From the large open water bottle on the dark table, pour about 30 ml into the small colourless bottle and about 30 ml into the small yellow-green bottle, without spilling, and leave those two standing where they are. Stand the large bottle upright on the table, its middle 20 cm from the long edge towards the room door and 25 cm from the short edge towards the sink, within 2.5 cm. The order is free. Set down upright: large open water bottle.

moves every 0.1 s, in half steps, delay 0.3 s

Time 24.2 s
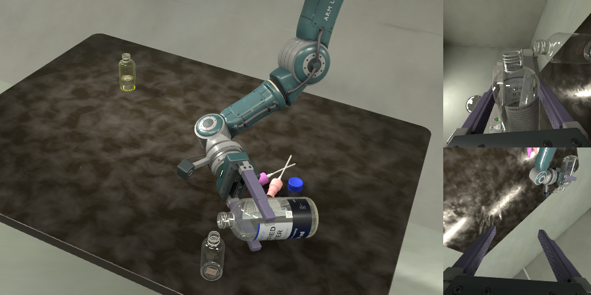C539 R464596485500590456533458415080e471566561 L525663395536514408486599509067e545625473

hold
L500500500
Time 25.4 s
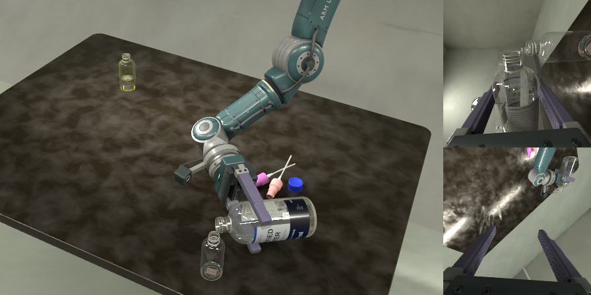C539 R464596485500590456533458415080e471566561 L525663394536514408489599511067e543624473

L499500498501500497500
L499502498500500496500
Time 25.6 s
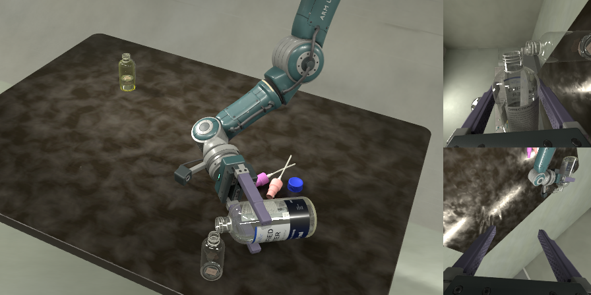C539 R464596485500590456533458415080e471566561 L525663394536514408489599511067e543624473

L497502499501500493500
L497502499501500493500
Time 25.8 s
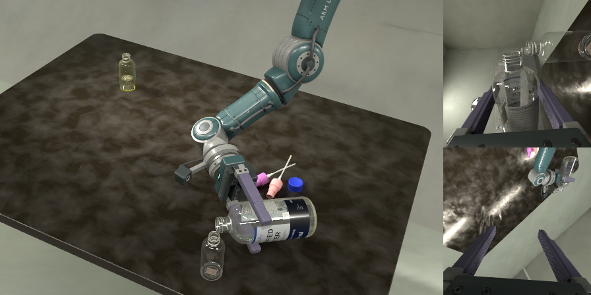C539 R464596485500590456533458415080e471566561 L525663394536514408489599511067e543624473

L497498499503500492500
L499498498503500492500
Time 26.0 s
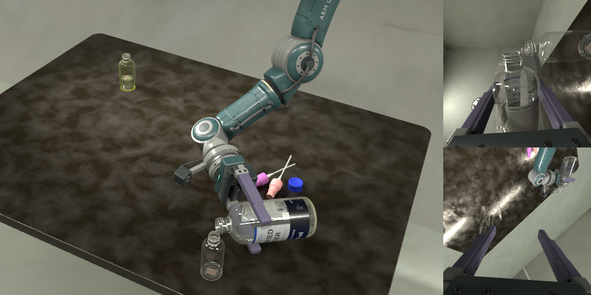C539 R464596485500590456533458415080e471566561 L525664394536513408491599510067e542624473

L500496500504500494500
L500496500504500494500
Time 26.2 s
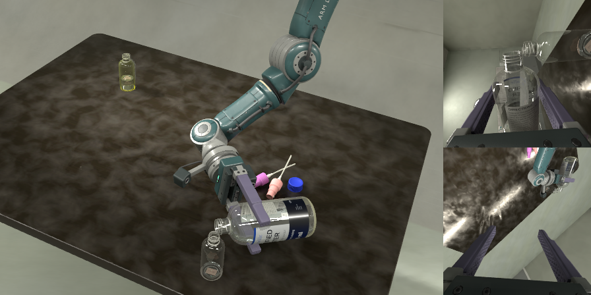C539 R464596485500590456533458415080e471566561 L524664394537513408494599511067e541624473

L500496500502500495500
L502498499502500495500
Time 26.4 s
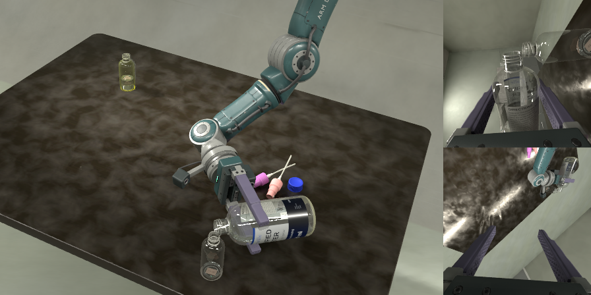C539 R464596485500590456533458415080e471566561 L524664394537513408495599512067e541624472

L502498499500500496500
hold
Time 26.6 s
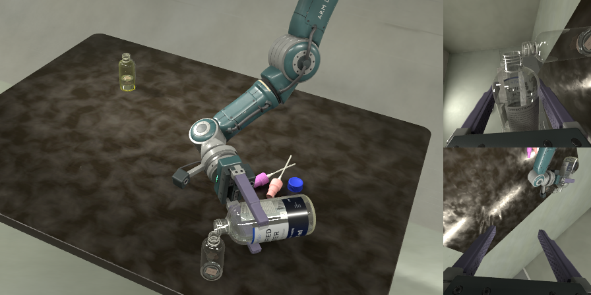C539 R464596485500590456533458415080e471566561 L524663394537513408497599513067e541624473

hold
hold
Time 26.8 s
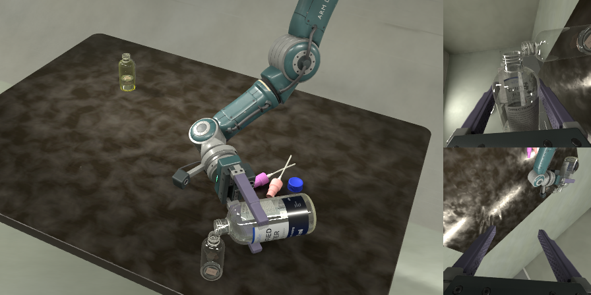C539 R464596485500590456533458415080e471566561 L524663394537513408499599513067e541624473

hold
hold
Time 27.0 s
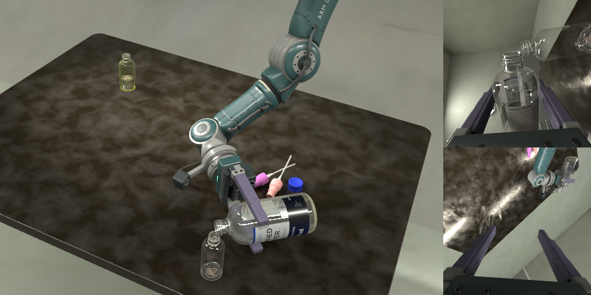C539 R464596485500590456533458415080e471566561 L525663394538512408499599513067e541624472

hold
L500498500501500497500
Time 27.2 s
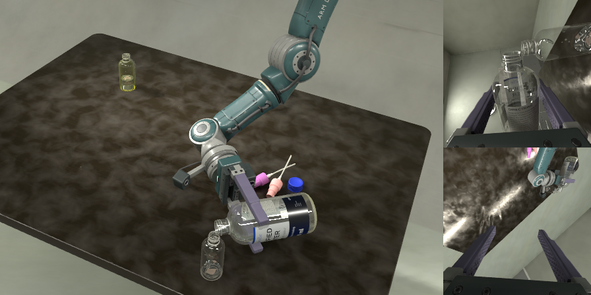C539 R464596485500590456533458415080e471566561 L525663394538512408499599513067e541624472

hold
hold
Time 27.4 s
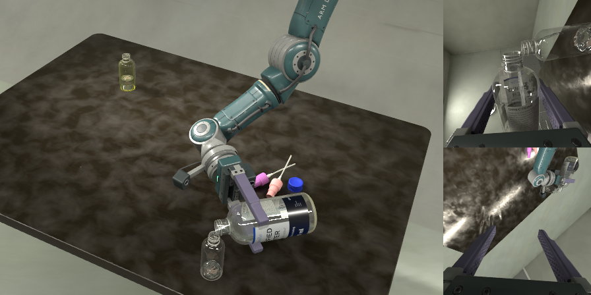C539 R464596485500590456533458415080e471566561 L525663394538512408499599513067e541624473

hold
hold
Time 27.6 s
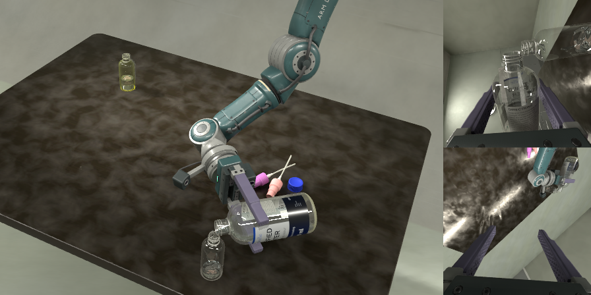C539 R464596485500590456533458415080e471566561 L525663394538512408500599513067e541624473

hold
hold
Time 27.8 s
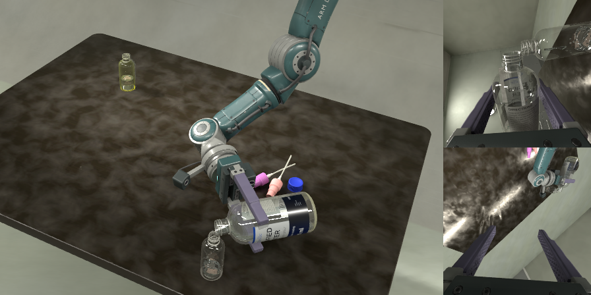C539 R464596485500590456533458415080e471566561 L525663394538512408500599513067e541624473

hold
hold
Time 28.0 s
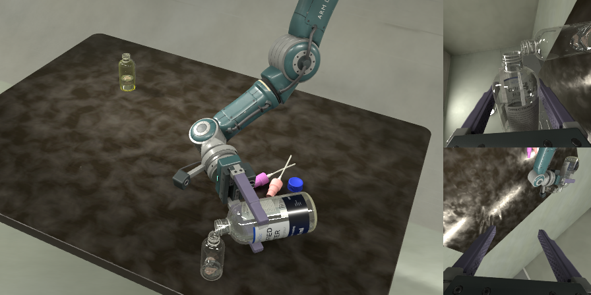C539 R464596485500590456533458415080e471566561 L525663394538512408500599513067e541624473

hold
L499498498
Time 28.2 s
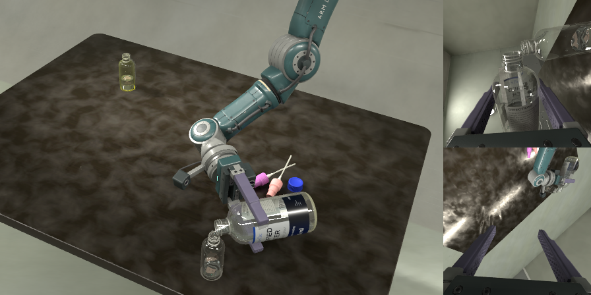C539 R464596485500590456533458415080e471566561 L525663394538512408500599513067e541624473

L499498498501500497500
hold
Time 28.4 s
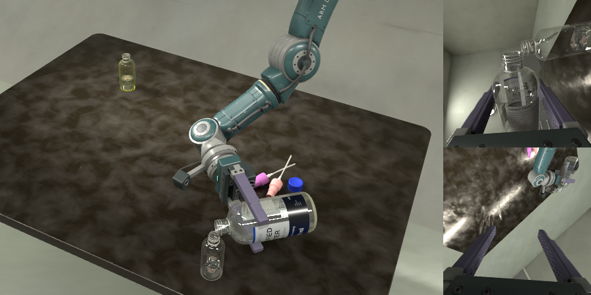C539 R464596485500590456533458415080e471566561 L525663394538512408500599513067e541624473

hold
L500500500500500500500
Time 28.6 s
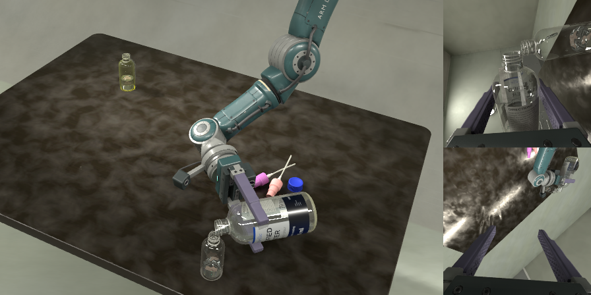C539 R464596485500590456533458415080e471566561 L525663394538512408500599513067e541624472

hold
hold
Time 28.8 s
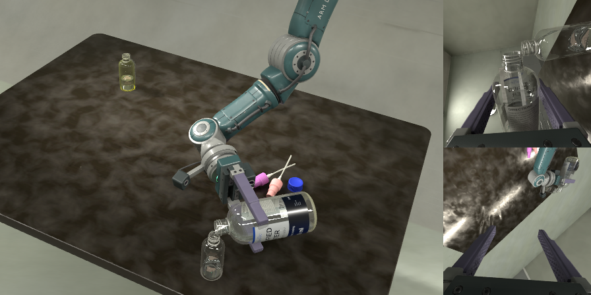C539 R464596485500590456533458415080e471566561 L524663394538512408501599514067e541624472

hold
hold
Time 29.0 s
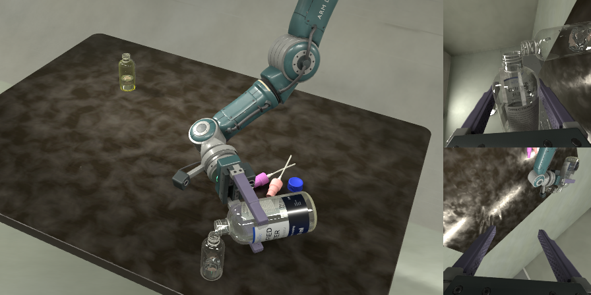C539 R464596485500590456533458415080e471566561 L524663394538512408501599514067e541624472

hold
hold
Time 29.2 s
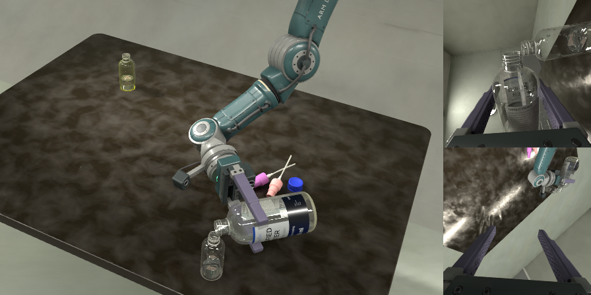C539 R464596485500590456533458415080e471566561 L524663394538512408501599514067e541624472

hold
L500498500
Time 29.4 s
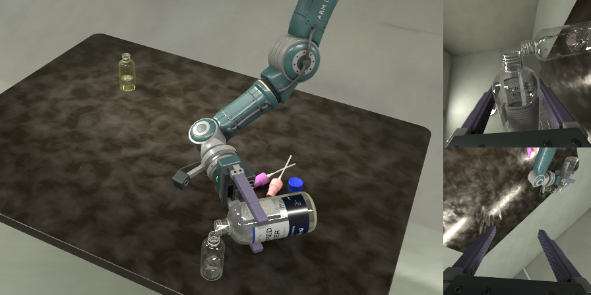C539 R464596485500590456533458415080e471566561 L524663394538512408501599514067e541624472

hold
hold
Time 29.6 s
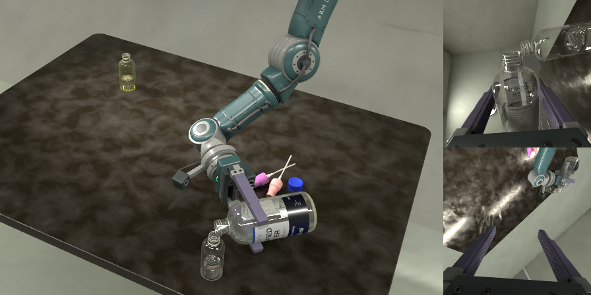C539 R464596485500590456533458415080e471566561 L524663394538512408501599514067e541624472

L500498500501500497500
hold
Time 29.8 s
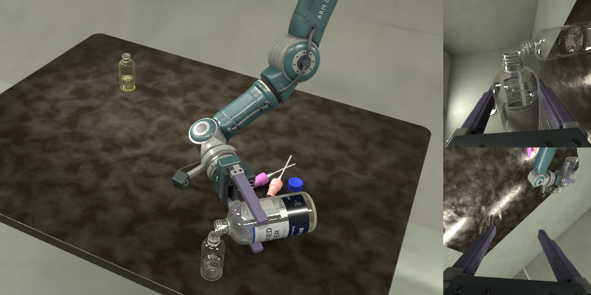C539 R464596485500590456533458415080e471566561 L524663394538512408501599514067e541624472

L500500500498500501500
L500504500498500505500
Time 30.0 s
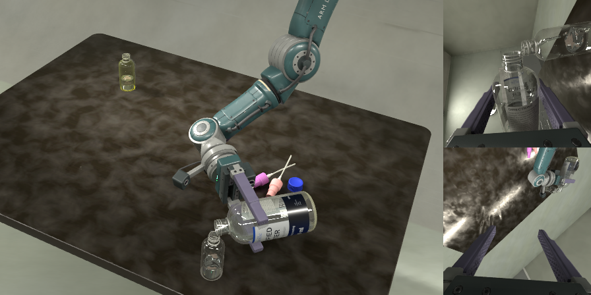C539 R464596485500590456533458415080e471566561 L525663394538512408501599514067e541624473

L500506500498500510500
L500506500497500513500
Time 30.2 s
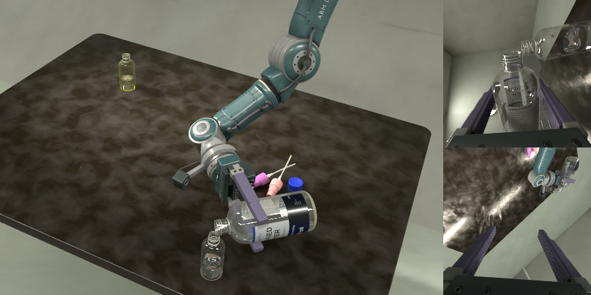C539 R464596485500590456533458415080e471566561 L525662394538512408502599514067e541624473

L500506500496500513500
L499504498497500511500
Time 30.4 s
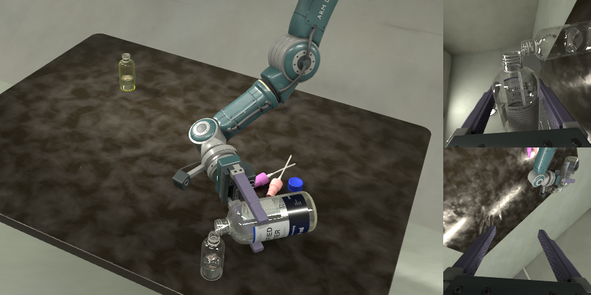C539 R464596485500590456533458415080e471566561 L524663394537513408499599513067e541624473

L499504498497500508500
L499502498499500507500
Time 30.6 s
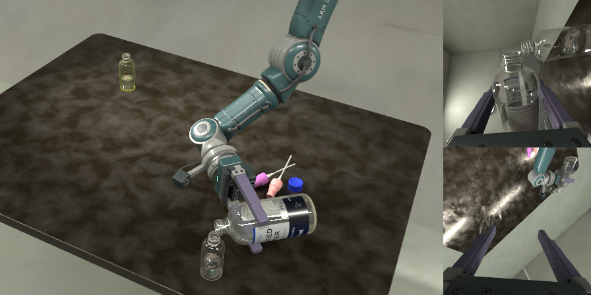C539 R464596485500590456533458415080e471566561 L525664394537513408494599512067e541624473

hold
hold
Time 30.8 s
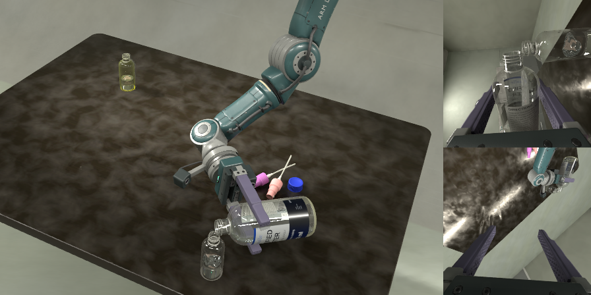C539 R464596485500590456533458415080e471566561 L525664394537513408491599511067e541624473

hold
hold
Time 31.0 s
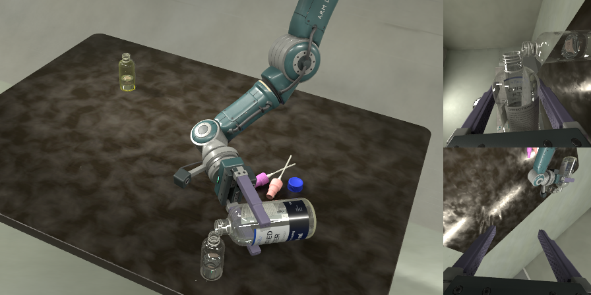C539 R464596485500590456533458415080e471566561 L524664394536514408489599511067e542624473

hold
hold
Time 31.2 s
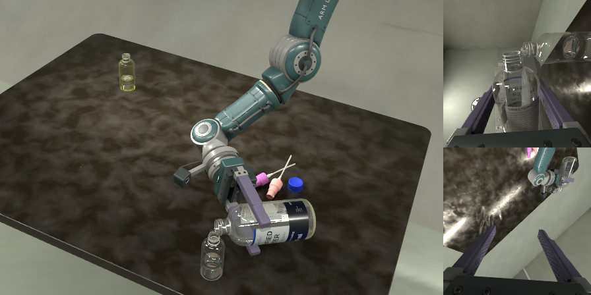C539 R464596485500590456533458415080e471566561 L524664394536514408489599511067e542624473

hold
hold
